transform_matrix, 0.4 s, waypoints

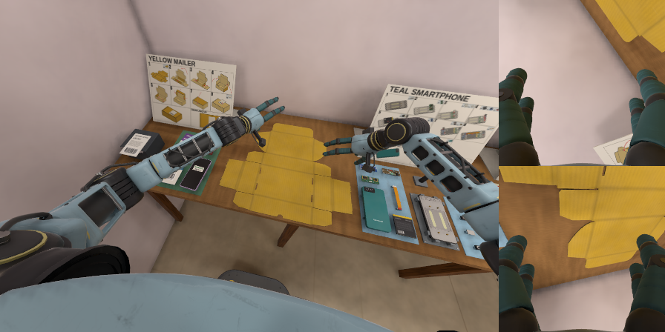R 611 -228 126, 32 30 -90, -10 95 29, 112, tips 19 -66 131, 19 66 131, -19 66 131, -19 -66 131. L 667 72 202, 84 -40 -36, -6 59 -81, 112, tips 19 66 131, 19 -66 131, -19 -66 131, -19 66 131. Base. Head 12 55. Camera 133 23 649, 55 11 -82, 21 -98 0
right matrix: -0.940 -0.103 0.325 0.611 0.001 0.952 0.305 -0.228 -0.341 0.287 -0.895 0.126; gripper: 0.112; thumb: 0.019 -0.066 0.131; index: 0.019 0.066 0.131; middle: -0.019 0.066 0.131; ring: -0.019 -0.066 0.131
left matrix: -0.535 -0.059 0.843 0.667 -0.700 0.590 -0.403 0.072 -0.474 -0.805 -0.357 0.202; gripper: 0.112; thumb: 0.019 0.066 0.131; index: 0.019 -0.066 0.131; middle: -0.019 -0.066 0.131; ring: -0.019 0.066 0.131
base: 0.000 0.000 0.000
head: 0.209 0.959

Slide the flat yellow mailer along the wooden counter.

right matrix: -0.940 -0.103 0.325 0.611 0.001 0.953 0.304 -0.227 -0.341 0.287 -0.895 0.126
left matrix: 0.162 -0.789 0.593 0.646 -0.836 -0.429 -0.343 0.133 0.525 -0.440 -0.729 0.136
